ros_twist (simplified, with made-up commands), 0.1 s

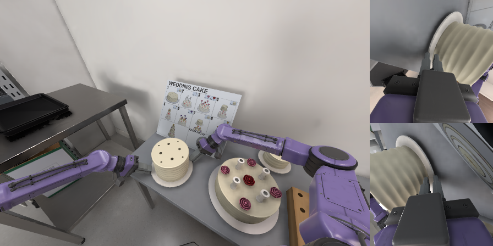R 503 -144 33, -4 71 -71, 4 -70 -71, 12. L 488 88 34, 5 -76 -64, 4 -64 76, 10. Base. Camera 134 -18 592, 76 -16 -63, -21 -98 0

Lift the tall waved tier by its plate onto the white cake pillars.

right_twist: {linear: {x: 0.002, y: -0.002, z: -0.032}, angular: {x: 0.00, y: 0.00, z: 0.00}}
right_gripper: {position: 0.012}
left_twist: {linear: {x: 0.000, y: 0.000, z: -0.027}, angular: {x: 0.00, y: 0.00, z: 0.00}}
left_gripper: {position: 0.010}
cmd_vel: {linear: {x: 0.000, y: 0.000}, angular: {z: 0.00}}
